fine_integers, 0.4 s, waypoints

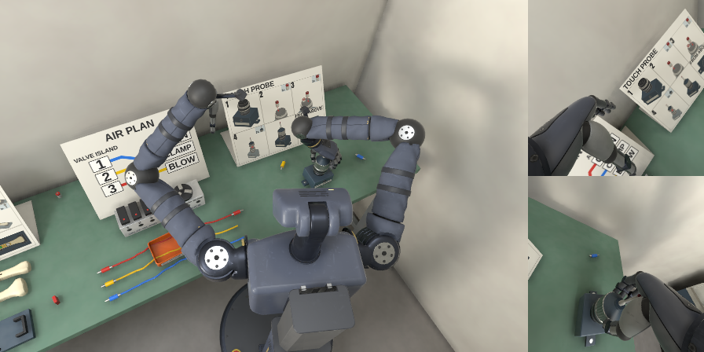R 459 -166 125, 0 0 -100, -9 -100 0, 49, tips 16 16 124, 21 80 125, 3 79 125, -12 75 122, -28 77 110. L 514 222 326, 0 0 -100, -100 0 0, 96, tips 15 12 123, 21 -106 124, 4 -106 125, -13 -107 122, -28 -104 102. Base. Camera -262 183 1170, 53 -10 -84, -10 -99 5
45854,-16586,12523,-31367,1465,-9,4877,1571,1587,12429,2095,7991,12521,341,7936,12529,-1248,7499,12185,-2772,7687,10958,51426,22240,32602,22183,-22224,-3,9600,1503,1199,12309,2111,-10565,12424,395,-10619,12530,-1256,-10691,12154,-2815,-10437,10222,0,0,0

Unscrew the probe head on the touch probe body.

45777,-16648,12627,-29188,-11599,14,3390,1572,3881,11951,2032,6529,12337,385,6968,12363,-1248,7214,12185,-2771,7388,10958,51408,22178,32631,22193,-22231,-3,9600,1504,1197,12309,2111,-10565,12424,395,-10619,12530,-1256,-10692,12154,-2815,-10437,10222,0,1,-4
